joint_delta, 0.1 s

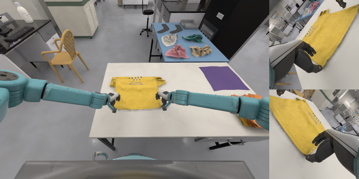R joints 61 45 -95 100 25 -43 63, 472 -176 852, 0 0 -100, 94 34 0, 50, tips 15 14 124, 21 79 125, 4 79 125. L joints 80 34 -123 101 19 -44 92, 459 128 853, 0 0 -100, -94 33 0, 50, tips 15 -14 124, 21 -79 125, 4 -79 125. Torso joints 398. Base. Head 0 52. Camera 116 0 1447, 62 0 -79, 0 -100 0

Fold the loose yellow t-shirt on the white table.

R496497501494496503501499t500500500i500500500m500500500 L493498501492494503501501t500500500i500500500m500499500 B500500500 E500500
